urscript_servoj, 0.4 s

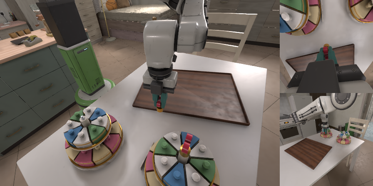R joints -30 72 99 99 -70 -84 5, 733 -171 149, 0 0 -100, -97 -25 0, 16. Torso joints 490. Base. Camera 894 -450 484, -50 56 -66, 80 60 -10
servoj([-0.5322, 1.2515, 1.7273, 1.7213, -1.2262, -1.4699, 0.0830])
rq_move(213)
set_torso([0.490])
set_base([0.000, 0.000, 0.0000])

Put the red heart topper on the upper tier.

servoj([-0.3445, 1.2588, 1.6734, 1.8213, -1.2472, -1.5558, -0.1600])
rq_move(255)
